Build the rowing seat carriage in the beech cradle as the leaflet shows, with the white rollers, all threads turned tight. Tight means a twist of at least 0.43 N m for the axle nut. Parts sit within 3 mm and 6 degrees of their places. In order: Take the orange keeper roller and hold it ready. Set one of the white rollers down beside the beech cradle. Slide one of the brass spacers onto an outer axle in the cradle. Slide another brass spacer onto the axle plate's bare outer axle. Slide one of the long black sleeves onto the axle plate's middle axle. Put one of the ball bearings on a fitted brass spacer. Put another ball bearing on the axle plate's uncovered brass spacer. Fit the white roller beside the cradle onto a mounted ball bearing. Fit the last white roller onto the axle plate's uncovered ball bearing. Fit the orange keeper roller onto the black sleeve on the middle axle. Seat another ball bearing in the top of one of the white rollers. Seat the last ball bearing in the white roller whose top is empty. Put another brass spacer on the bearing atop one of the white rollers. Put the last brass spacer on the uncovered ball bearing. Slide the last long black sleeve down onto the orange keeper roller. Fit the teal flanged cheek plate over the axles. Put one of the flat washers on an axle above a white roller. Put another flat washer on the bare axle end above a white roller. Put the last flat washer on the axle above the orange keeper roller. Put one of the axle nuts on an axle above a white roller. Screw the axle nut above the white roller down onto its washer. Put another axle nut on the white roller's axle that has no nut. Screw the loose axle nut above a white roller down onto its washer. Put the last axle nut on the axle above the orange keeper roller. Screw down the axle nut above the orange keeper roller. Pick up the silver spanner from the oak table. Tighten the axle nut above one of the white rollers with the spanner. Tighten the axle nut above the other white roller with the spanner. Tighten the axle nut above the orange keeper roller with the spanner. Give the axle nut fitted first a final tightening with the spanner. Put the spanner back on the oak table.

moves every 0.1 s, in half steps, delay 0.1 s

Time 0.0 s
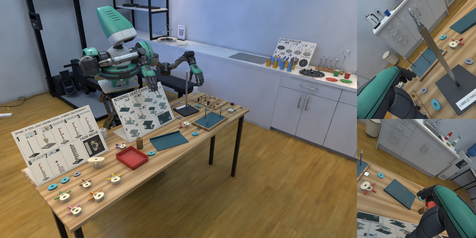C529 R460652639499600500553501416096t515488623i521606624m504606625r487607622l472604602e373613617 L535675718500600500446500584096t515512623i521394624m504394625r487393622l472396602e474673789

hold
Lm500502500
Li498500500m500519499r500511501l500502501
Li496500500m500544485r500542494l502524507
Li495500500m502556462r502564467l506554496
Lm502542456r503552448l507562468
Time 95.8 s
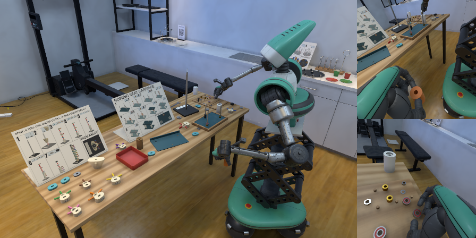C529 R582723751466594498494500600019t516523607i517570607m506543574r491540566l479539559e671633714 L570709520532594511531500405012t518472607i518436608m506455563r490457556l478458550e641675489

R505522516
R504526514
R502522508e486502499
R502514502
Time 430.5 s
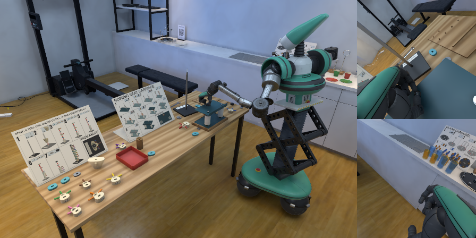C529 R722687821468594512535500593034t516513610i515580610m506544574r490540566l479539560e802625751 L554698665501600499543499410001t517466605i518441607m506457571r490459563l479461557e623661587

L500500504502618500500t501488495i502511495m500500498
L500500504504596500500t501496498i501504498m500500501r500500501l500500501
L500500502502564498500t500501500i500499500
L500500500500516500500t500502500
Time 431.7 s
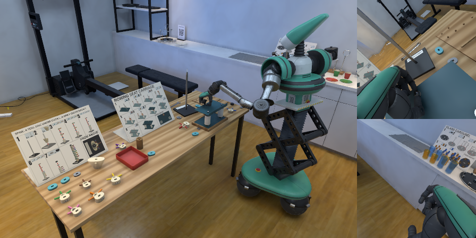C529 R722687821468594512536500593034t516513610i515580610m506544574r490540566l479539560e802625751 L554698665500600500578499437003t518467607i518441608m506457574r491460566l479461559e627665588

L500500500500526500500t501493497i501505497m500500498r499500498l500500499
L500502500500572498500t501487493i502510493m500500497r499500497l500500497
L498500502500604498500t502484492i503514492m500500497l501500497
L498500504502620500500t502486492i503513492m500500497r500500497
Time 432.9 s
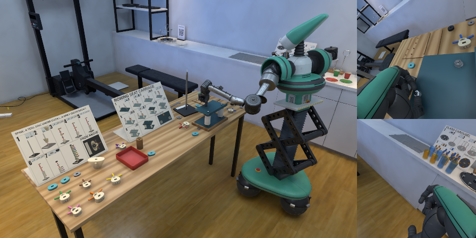C529 R722687821468594512536500593034t516513610i515580610m506544574r490540566l479539560e802625751 L553699666500600499510499400006t518468607i518438607m506457572r490460564l478461557e615659591

L502498498500384502500t499501499i499499500m500500501l501500501
L500496500502418504500i499499500r500500501
L498498500502462502500t500500499m500500502r500500502l501500502
L498500500i500499501
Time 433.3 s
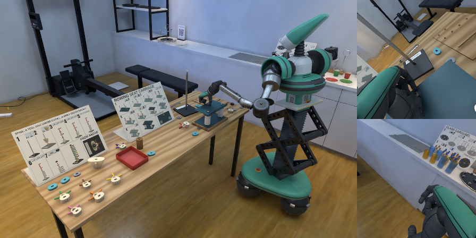C529 R722687821468594512536500593034t516513610i515580610m506544574r490540566l479539560e802625751 L554698665500600500569500428008t517470606i518437607m506457573r490460565l479461558e626663587

hold
Lt500499500i500501500
L504500500498484500500t500495500i501505500
L504500500498468502500
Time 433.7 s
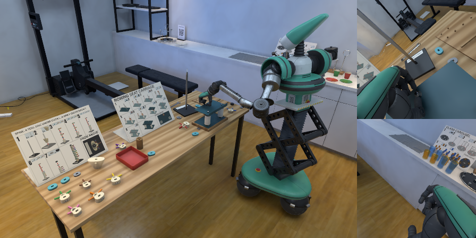C529 R722687821468594512535500593034t516513610i515580610m506544574r490540566l479539560e802625751 L553698665500600500571500429008t518469606i518437608m506457574r490460566l479461559e627664587

L502498500500486502500i500504500
L500498500500522500500t500499500
L500500500500566498500t501497498i501505497m500500499r500500499
L500500502500596498500t501490494i502512493m500500497r500500497l500500498
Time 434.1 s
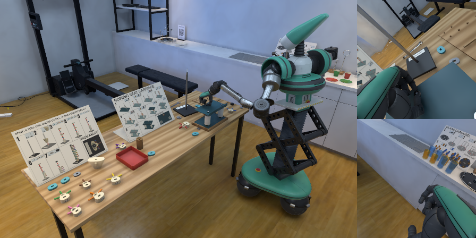C529 R722687821468594512535500593034t516513610i515580610m506544574r490540566l479539560e802625751 L554698665500600499564499423002t518466606i518441608m506457574r490460566l479461559e626663587

L498500502502614498500t501485491i503516490
L500500502502620500500t501488493i503513492l501500498
L500498502502604500500t500494497i501506497m500501500r500500501l501500500
L500498502502576500500t500501500i499499500m500500502r500500502l500500502
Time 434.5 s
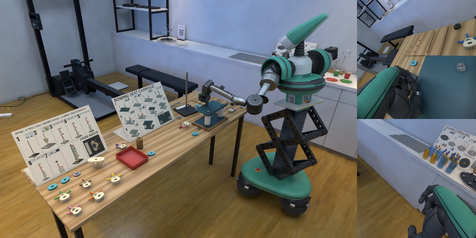C529 R722687821468594512535500593034t516513610i515580610m506544574r490540566l479539560e802625751 L554698666500600499491499400002t519466606i520441608m506457571r490460563l479461557e614658591

L500500500502530500500i498498500
L498500500500484500500t499502501i499497500
L500502498498436498500t499503501i499497500e543516474
L500500496498400500500
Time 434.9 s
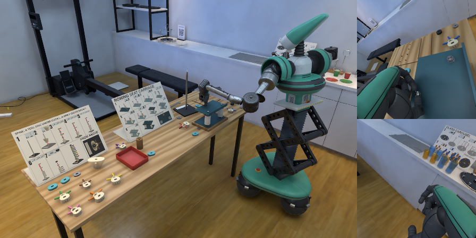C529 R722687821468594512536500593034t516513610i515580610m506544574r490540566l479539560e802625751 L554698666500600499496499400006t518468607i518439608m506457573r490460565l478461559e614658591

L502500496500384502500t500502499i500498500
L502498498500382502500t500500499i500501500m500500501r500500501e561528480
L500498500500398502500t500497500i500501500e544540500
L498496500500422502500t500493498i501505498m499500500r500500499l500500499
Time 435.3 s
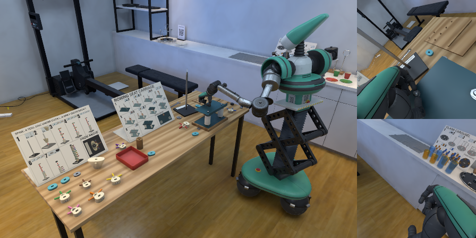C529 R722687821468594512536500593034t516513610i515580610m506544574r490540566l479539560e802625751 L554698665501600499568499426007t518469606i518438608m507457574r490460566l478461559e627664587

L500498500500466502500t499498500i500502500m500500501r500500501l500500501
L500500500500512502500t500499500i500502500r499500500
L500502502500560500500t500498499i500503499m500500499r500500499l501500500
L500502500500596498500l501500498
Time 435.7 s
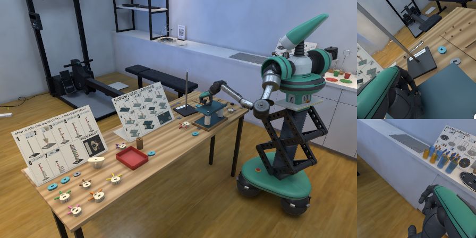C529 R722687821468594512536500593034t516513610i515580610m506544574r490540566l479539560e802625751 L554698665500600499566499425003t518466606i518440607m506457574r490460566l478461560e627664587

L498500502500616498500t500497499i501504499m500500498r500500497
L498498502502622500500i501505498m500500498l500500498
L498498504504606500500t500499500i500502500m500500499r500500499l500500499
L500498502502580498500t500500499i500499500m500500501r500500502l500500501
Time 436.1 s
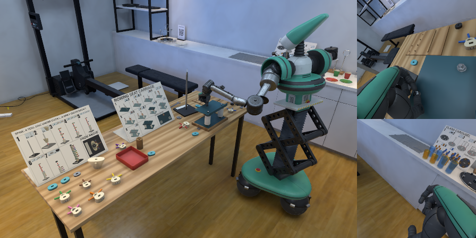C529 R722687821468594512535500593034t516513610i515580610m506544574r490540566l479539560e802625751 L554698666499600499493499400002t519466606i518441607m506457571r490460563l479461557e614659591

L500498500500536498500t499500499i499498500r500500502
L500500500500488500500t500502501i500497500
L500500500500440500500t500503501i500497500
L502500498500404500500
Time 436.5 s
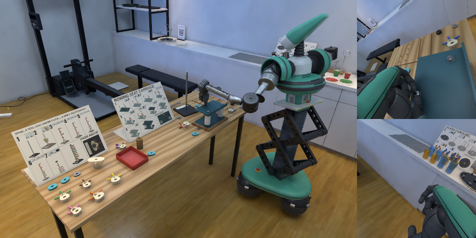C529 R722687821468594512535500593034t516513610i515580610m506544574r490540566l479539560e802625751 L554698666500600499487499401004t518467606i518439607m506457573r490460565l479461559e612658593

L502500496498386502500t500501499i500498500
L500500496498382502500i499499500m500500501l500500501
L500498498500396502500t499495500i500505500r500500501
L500498500502420504500t500495499i501505498r500499500
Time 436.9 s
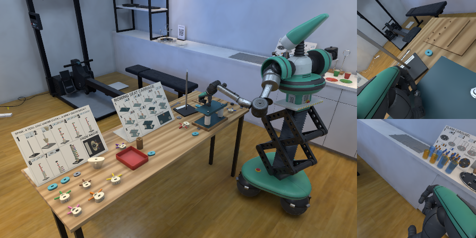C529 R722687821468594512536500593034t516513610i515580610m506544574r490540566l479539560e802625751 L554698665501600499561499420007t518469606i518437607m506457573r490460565l478461559e624662587

L500498500t499499501i500501500r500500501
L500500500500508500500t500500499i500502500
L500500500498554498500t501495498i501506498m500500499r500500498l501500498
L498500502500590498500t500498499i500504499m500500498
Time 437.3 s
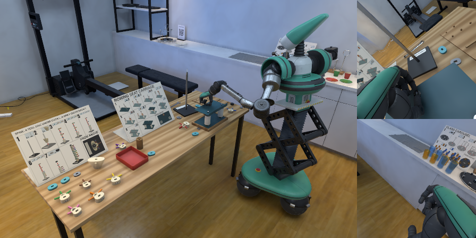C529 R722687821468594512536500593034t516513610i515580610m506544574r490540566l479539560e802625751 L554698665500600500573500431003t518466606i518440607m506457574r490460566l478461559e628664587

L500500502500612498500t500497499i501505498m500500497r500500497l500500498
L500500502502620500500r500499498l500500498
L500500502502610500500t500498500i501503499m500500499r500500499l500500499
L498500502502580498500t501500500i500499500m500500501r500500501l500500501
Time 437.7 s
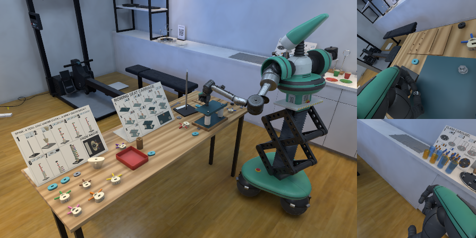C529 R722687821468594512535500593034t516513610i515580610m506544574r490540566l479539560e802625751 L554698666500600499505499400002t518466606i518441607m506457571r490459563l478461557e618659589

L498500502502546498500t500501499i500498500m500500502
L500500500t499501499i499497500
L500500500500500500500t499503501i499497500
Lt499503501i499497500
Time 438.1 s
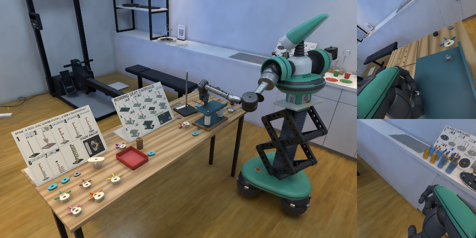C529 R722687821468594512535500593034t516513610i515580610m506544574r490540566l479539560e802625751 L554698666500600500476500403004t519467605i518439607m506457572r490460564l478461558e611656593

Lt499504501i499495500m500500501r500500501l501500501
Lt499503500
Lr500500502
Lt500501500i500499500m500500501l500500501
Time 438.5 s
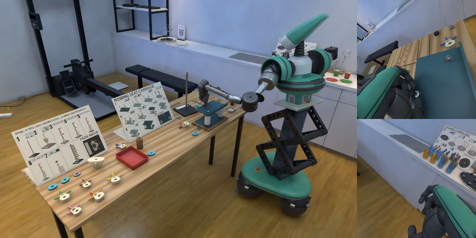C529 R722687821468594512536500593034t516513610i515580610m506544574r490540566l479539560e802625751 L554698666500600499478499402012t518472606i517433608m506457574r490460566l479461559e611656593

Lt500501500
L500494500
L500482500
L500470500
L502460500
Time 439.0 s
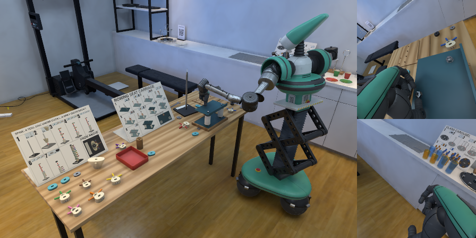C529 R722687821468594512535500593034t516513610i515580610m506544574r490540566l479539560e802625751 L554695666500600499478499402012t518473606i517433608m506457574r490460566l479461560e611656593

L502454498t500499500i500501500
L504450494t500496499i500503499m500499499r500500499l500500499e496488496
L504458492t500499500i500501500m500499500r499500500l501500500e498490496
L504476494r499500500e498494498
